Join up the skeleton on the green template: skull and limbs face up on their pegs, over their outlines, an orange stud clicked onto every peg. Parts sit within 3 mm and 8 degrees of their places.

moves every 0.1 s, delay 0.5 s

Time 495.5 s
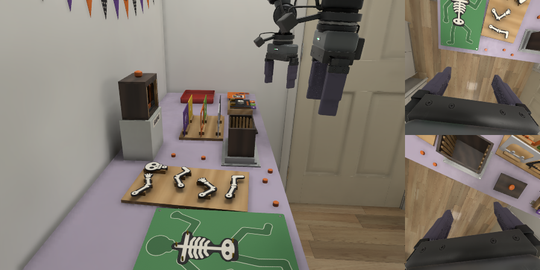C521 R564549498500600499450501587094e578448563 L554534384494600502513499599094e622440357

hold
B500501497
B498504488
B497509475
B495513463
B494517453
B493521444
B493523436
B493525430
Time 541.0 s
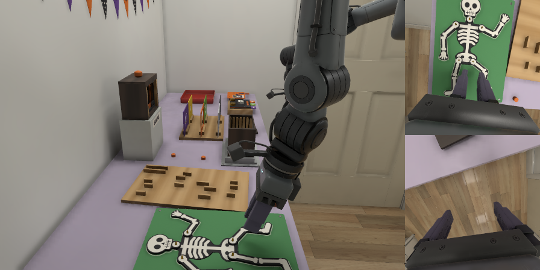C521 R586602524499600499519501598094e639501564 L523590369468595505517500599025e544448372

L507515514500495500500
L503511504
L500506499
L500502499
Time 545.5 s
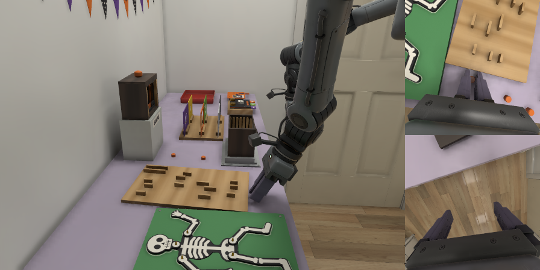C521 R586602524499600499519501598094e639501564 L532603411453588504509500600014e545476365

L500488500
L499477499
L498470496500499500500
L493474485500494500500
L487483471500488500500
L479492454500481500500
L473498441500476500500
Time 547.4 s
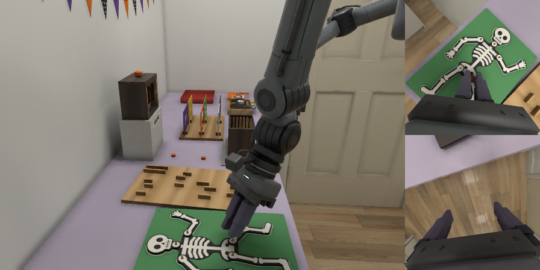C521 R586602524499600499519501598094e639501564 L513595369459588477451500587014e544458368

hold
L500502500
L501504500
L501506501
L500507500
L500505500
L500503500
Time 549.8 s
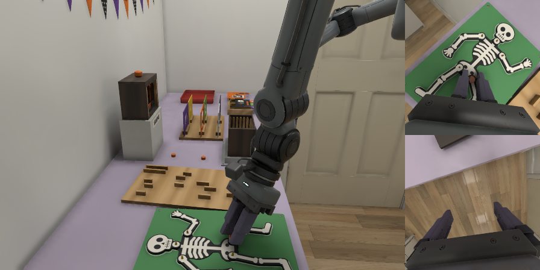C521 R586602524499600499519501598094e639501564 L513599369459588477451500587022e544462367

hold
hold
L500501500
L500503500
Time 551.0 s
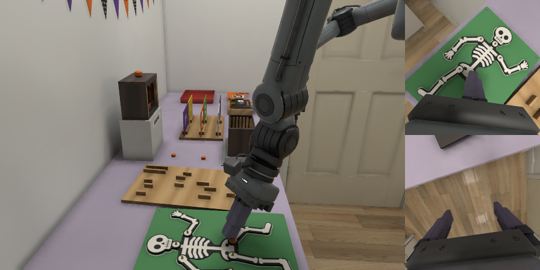C521 R586602524499600499519501598094e639501564 L512597369459588477451500587000e544460368

L504514502
L504516502
hold
L504515502
L502510501
L501504500
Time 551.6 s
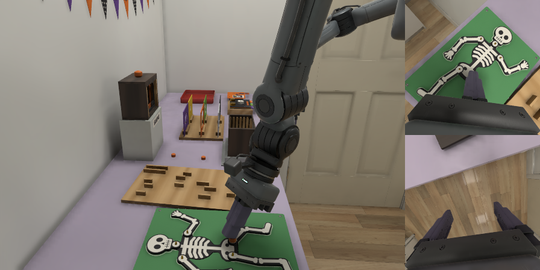C521 R585602523499600499519501598094e639501564 L512597369459588477451500587000e544460367

L501503500
hold
hold
hold
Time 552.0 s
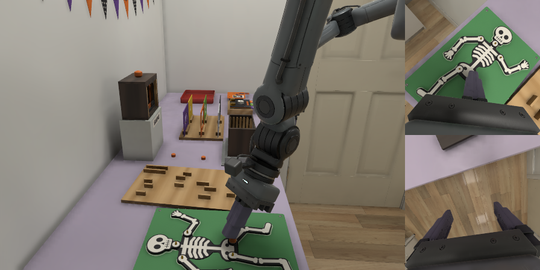C521 R585602523499600499519501598094e639501564 L512597369458588477451500587000e544461367

L501499500
L501493501
L503484507500502500500
L507479517501505499528
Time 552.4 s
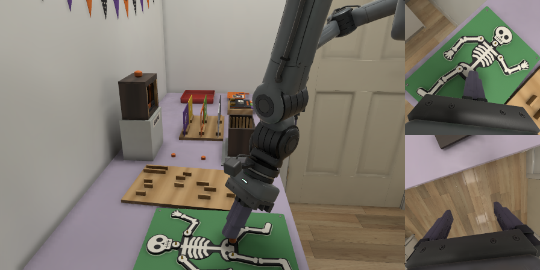C521 R586602524499600499519501598094e639501564 L512597369459588477451500587000e544460368

L515485535501510497500
L522493551501515496500
L527498561502518496500
L529500564502519495500
L529501565501519495500
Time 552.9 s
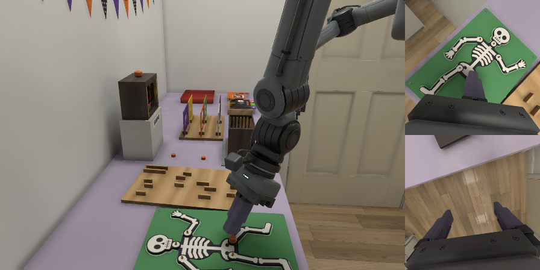C521 R586602524499600499519501598094e639501564 L513594370459588478452500588000e544456368

L529502565501519495500
L529504564501519495500
L527508559500518495500
L521514546500514496500
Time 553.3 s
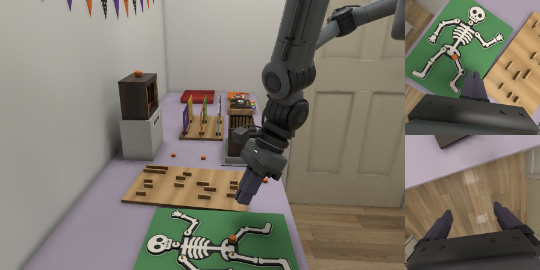C521 R586602524499600499519501598094e639501564 L521589390460591488472500596011e544453369

L514518531500509497500
L507516515500504499500
L503510504500501500500
L501505499
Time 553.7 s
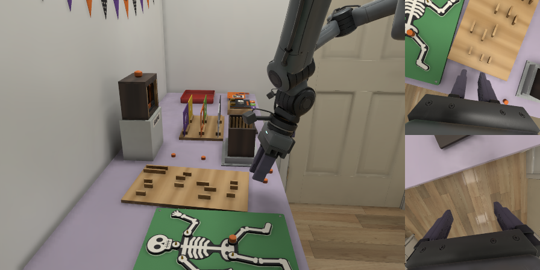C521 R586602524499600499519501598094e639501564 L534590419465594500501500600028e544466367

L500502500
hold
hold
hold
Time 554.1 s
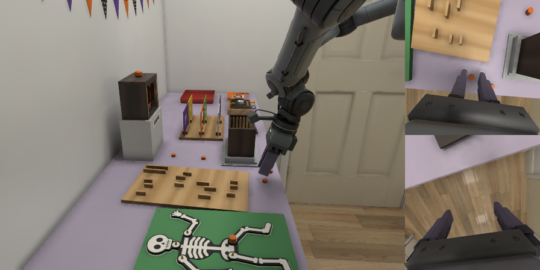C521 R586602524499600499519501598094e639501564 L541596434469595505516500599028e545485367

L500506500
L500511500
L500512499
L500510500
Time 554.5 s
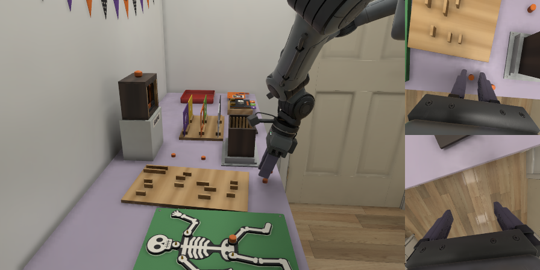C521 R586602524499600499519501598094e639501564 L542598434469595505516500599028e545486367

L500506500
L500503500
hold
hold
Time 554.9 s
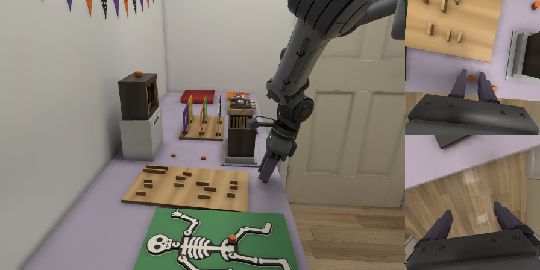C521 R586602524499600499519501598094e639501564 L541600434469595505516500599028e546488367

L500500500500500500472
hold
hold
hold
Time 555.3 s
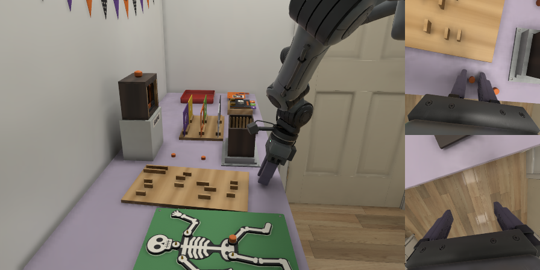C521 R586602524499600499519501598094e639501564 L541603433469595505516500599028e546490368

hold
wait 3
L500495500
L499488499
L495477495500499500500
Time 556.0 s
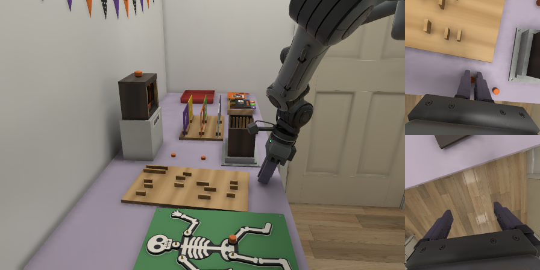C521 R586602524499600499519501598094e639501564 L541603433469595505516500599014e546490368

L488470488500497500500
L476474475500493500500
L466483463500490500500
L461492456500489500500
L458497453500488500500
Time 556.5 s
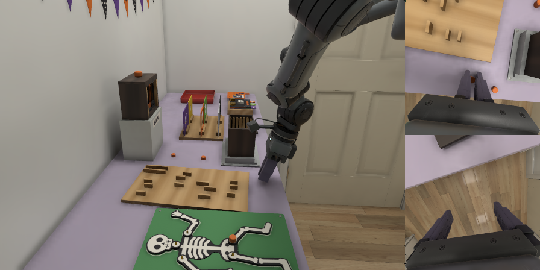C521 R586602524499600499519501598094e639501564 L542602433469595505516500599014e546488367

L457500453500487500500
L457500452500487500500
L458500452500488500500
L457500453500488500500
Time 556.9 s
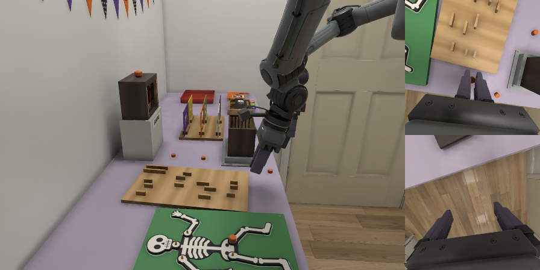C521 R586602524499600499519501598094e639501564 L532590423469595502506500600014e543469367

L458502454500488500500
L461505457500488500500
L470511465499490500500
L480515476499494500500
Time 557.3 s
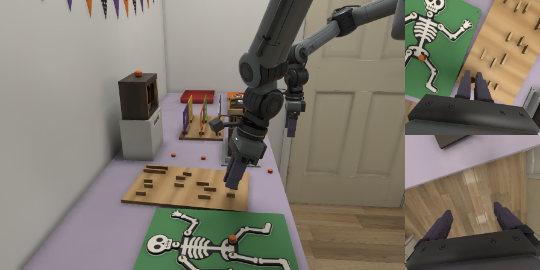C521 R586602524499600499519501598094e639501564 L513590402469595496487500599014e544457369

L490513488500497501500
L496509497500499501500
L499504500
L500502501
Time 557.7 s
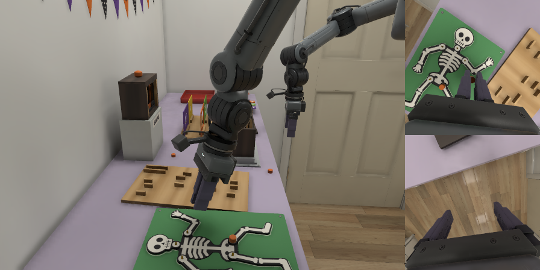C521 R586602524499600499519501598094e639501564 L494591382471595491469499595014e544457368

hold
hold
hold
L500501500
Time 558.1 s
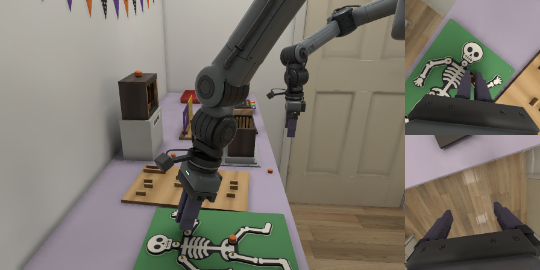C521 R586602524499600499519501598094e639501564 L489596376471595489463500593014e544465367

L500503500
L500506500
L500507500
L501506500
L500504500
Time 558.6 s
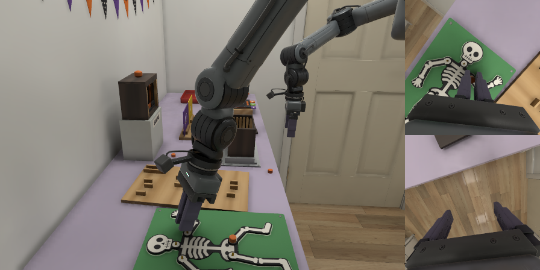C521 R586602524499600499519501598094e639501564 L489597376471595489463500593014e544465367

hold
L500501500
hold
hold
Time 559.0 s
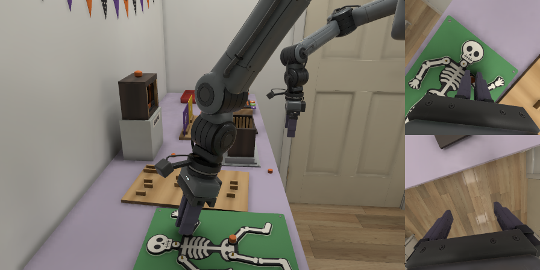C521 R586602524499600499519501598094e639501564 L489599376471595489463500593014e544467367

L500501500500500500510
L500501500500500500508
hold
hold
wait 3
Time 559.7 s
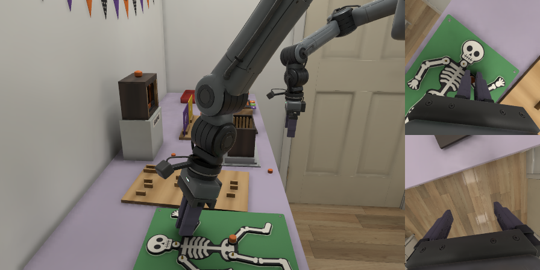C521 R586602524499600499519501598094e639501564 L489599376471595489463500593014e544468367

hold
L499493499
L497488499500500500478
L497491499
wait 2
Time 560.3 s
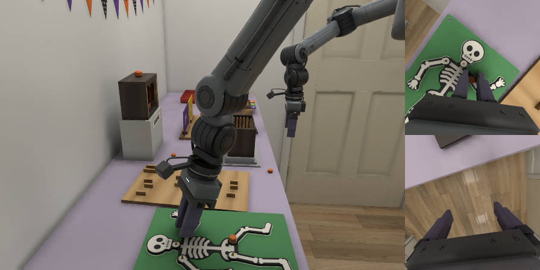C521 R586602524499600499519501598094e639501564 L489600376471595489463500593022e544469367

hold
hold
hold
L500504500
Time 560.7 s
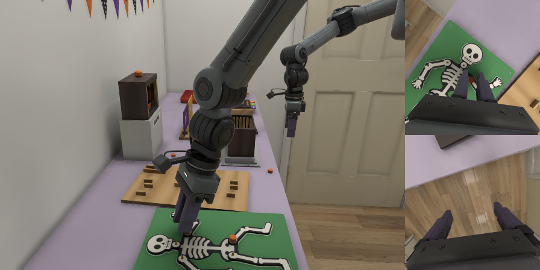C521 R586602524499600499519501598094e639501564 L488596375471595489463500593019e544465367

L501507500
L502510501
L503513501
L504516501
L505518502
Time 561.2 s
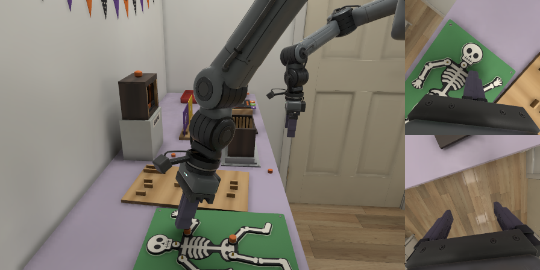C521 R586602524499600499519501598094e639501564 L488596375471595489463500593000e544465367

L505518502
L505517502
L503511501
L502505500
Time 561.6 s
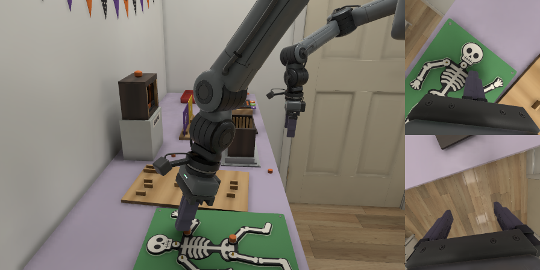C521 R585602523499600499519501598094e639501564 L488598375471595489463500593000e544467367

L501503500
hold
hold
hold
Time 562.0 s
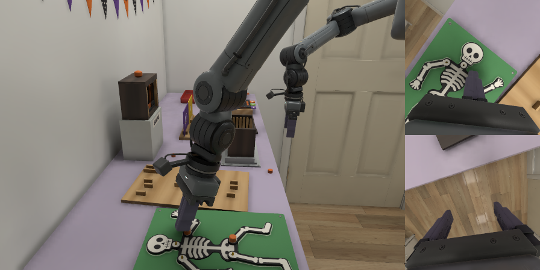C521 R585602523499600499519501598094e639501564 L488598375471595488463500593000e544467367

L501499500
L502493501
L504484506500502500500
L509479513500504500528
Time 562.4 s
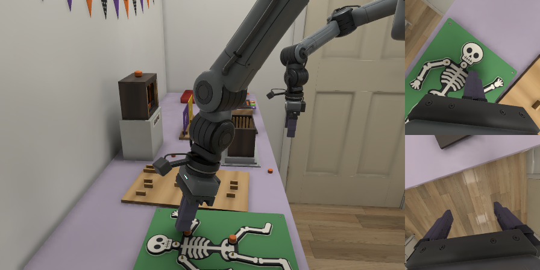C521 R586602524499600499519501598094e639501564 L488598375471595489463500593000e544467367

L521484527500508500500
L533492540500512500500
L539497547500514500500
L541499550500515500500
L541501551500516500500
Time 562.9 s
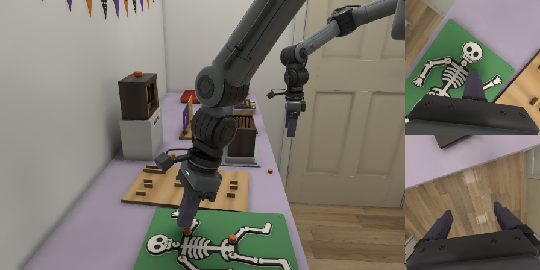C521 R586602524499600499519501598094e639501564 L489596376471595489464500593000e544463368

L542501551500516499500
L542501551500516499500
L541501551500516500500
L542501551500515500500
